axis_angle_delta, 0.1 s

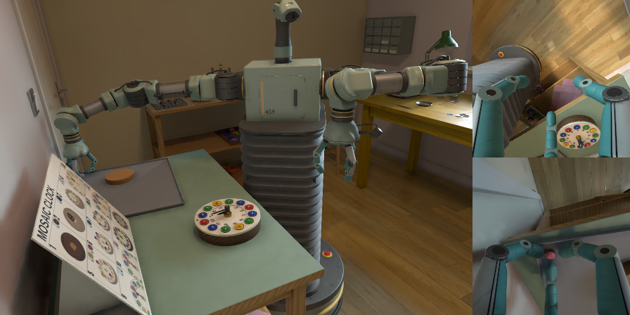R 252 -802 810, -1 0 -100, 15 99 0, 26, tips 0 -21 132, 18 11 133, -18 10 133. L 410 187 947, 0 0 -100, 90 44 0, 80, tips 0 48 147, 42 -24 147, -41 -24 146. Base. Camera 1308 112 1368, -89 -22 -39, -21 97 -6

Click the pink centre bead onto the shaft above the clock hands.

right position: 0.0 0.0 -0.3; rotation: -0.14 0.03 -0.99 0.5; gripper: 1.4; thumb: 0.0 0.9 0.0; index: -0.4 -0.2 0.0; middle: 0.4 -0.2 0.0
left position: 0.0 0.0 0.0; gripper: 8.0; thumb: 0.0 0.0 0.0; index: 0.0 0.0 0.0; middle: 0.0 0.1 0.0
base: 0.0 0.0 0.0
